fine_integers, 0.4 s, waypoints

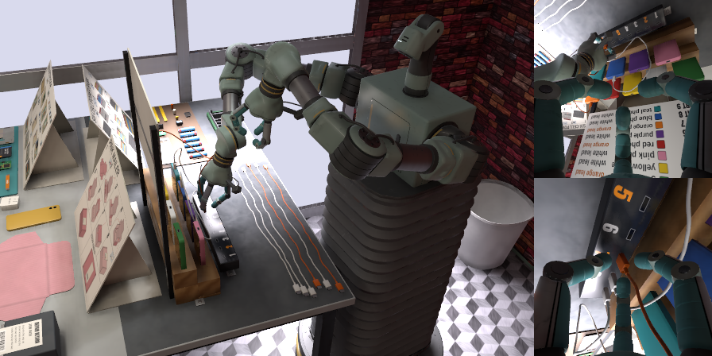R 529 -271 68, 32 -8 -94, 90 -28 33, 29, tips 0 -23 147, 21 12 146, -18 11 146. L 471 -100 381, 20 -25 -95, 11 97 -24, 31, tips 0 26 133, 19 -11 132, -19 -11 133. Base. Camera 1034 943 1116, -41 -70 -59, -87 49 3
52940,-27082,6777,23071,17022,3156,2899,0,-2314,14676,2069,1160,14649,-1756,1081,14586,47109,-10003,38141,1270,29036,-3668,3082,0,2633,13258,1906,-1065,13240,-1917,-1096,13251,0,0,0

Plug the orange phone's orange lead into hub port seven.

50104,-26391,9954,23009,17123,3180,4626,0,-3260,14666,2816,1612,14644,-3309,1792,14656,41965,-7230,26884,4887,29784,-2017,1935,0,1871,13277,1504,-864,13248,-1516,-895,13258,0,13,2
